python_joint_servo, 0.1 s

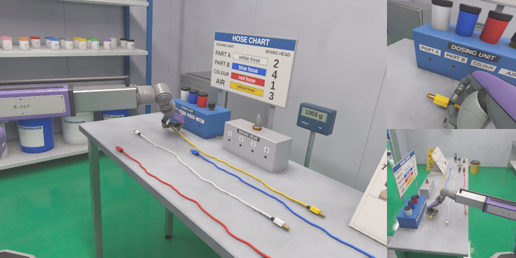R joints -3 92 195 29 -65 -9, 791 150 18, -19 39 -90, 96 25 -10, 0, tips 17 37 104, 20 56 104, 6 33 77, -8 30 70, -17 31 62. Torso joints 498. Base. Camera 455 -1111 479, 32 89 -33, 95 -31 6
arm.servo_j([-0.045, 1.610, 0.195, 0.508, -1.142, -0.150])
arm.gripper.move(0.000)
arm.move_thumb(0.017, 0.037, 0.104)
arm.move_index(0.020, 0.056, 0.104)
arm.move_middle(0.006, 0.033, 0.077)
arm.move_ring(-0.008, 0.030, 0.070)
arm.move_little(-0.017, 0.031, 0.062)
torso.move(0.498)
base.move(0.000, 0.000, 0.000)

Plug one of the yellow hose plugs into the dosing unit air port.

arm.servo_j([-0.053, 1.640, 0.185, 0.435, -1.113, -0.009])
arm.move_thumb(0.018, 0.040, 0.102)
arm.move_index(0.020, 0.053, 0.102)
arm.move_middle(0.006, 0.033, 0.078)
arm.move_ring(-0.008, 0.029, 0.069)
arm.move_little(-0.016, 0.030, 0.063)
